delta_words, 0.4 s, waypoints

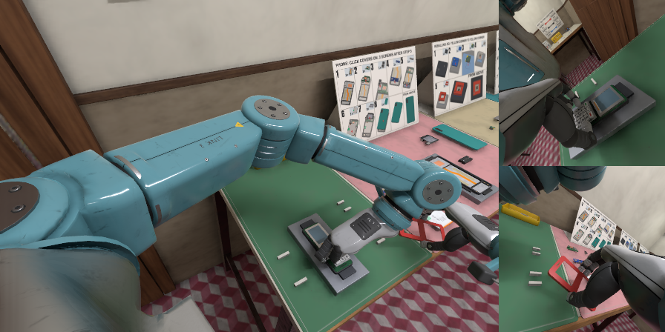R 384 432 280, -18 91 36, 18 -33 93, 45, tips 15 17 124, 21 76 126, 4 77 126. L 183 459 238, -5 100 7, 88 1 47, 22, tips 16 -21 107, 17 -71 108, 6 -44 63. Base. Camera 490, 0 66 75, 100 0 0

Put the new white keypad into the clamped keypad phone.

R right 0 close 15t502518497i499489498m500494498 L down 2 near 1 tipaway 0 close 15t500496499i501505499m500500500 B500500500
